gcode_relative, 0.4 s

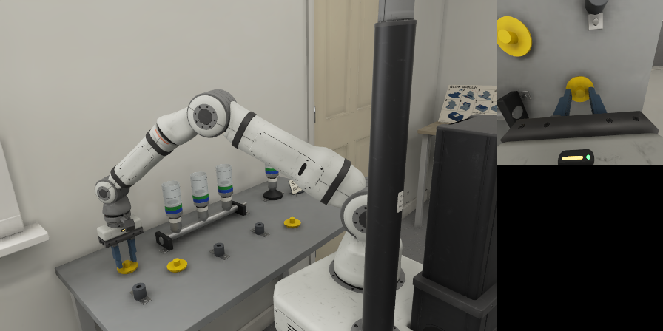R 581 397 31, 0 0 -100, -14 99 0, 32. Base. Camera -382 613 585, 78 -54 -30, -58 -81 -6

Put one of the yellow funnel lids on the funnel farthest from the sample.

G91 G1 X-0.6 Y-0.3 Z-3.5
